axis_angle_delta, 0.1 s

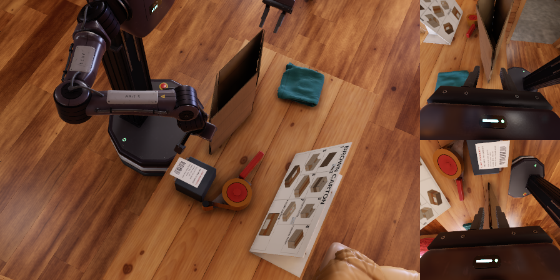R 457 -277 290, -2 28 -96, -100 -7 0, 26. L 440 235 261, 5 -79 -61, -100 -6 0, 47. Base. Camera 804 -821 1624, -21 36 -91, 86 51 0

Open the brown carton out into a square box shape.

right position: -0.2 1.0 1.3; rotation: -0.78 -0.15 0.61 4.1; gripper: 2.8
left position: 0.2 -0.4 1.7; rotation: 0.97 0.20 0.13 7.3; gripper: 4.5
base: 0.0 0.0 0.0
